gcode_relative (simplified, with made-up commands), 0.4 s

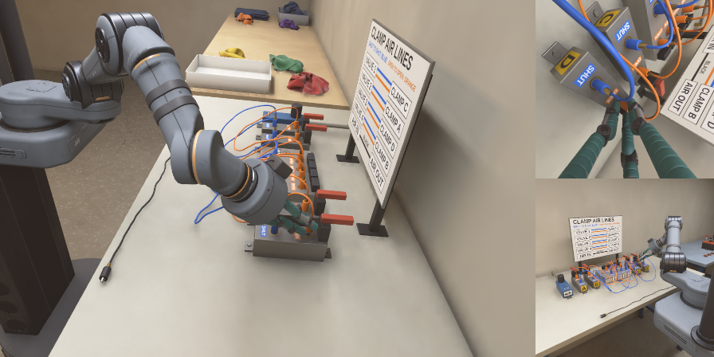R 711 -243 904, 65 37 -67, -15 92 37, 17. Base. Camera 602 -795 1362, 3 84 -54, 100 2 10

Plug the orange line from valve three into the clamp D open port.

G91 G1 X0.6 Y0.4 Z-8.6 A0.0 B0.0 C0.0 S0.0
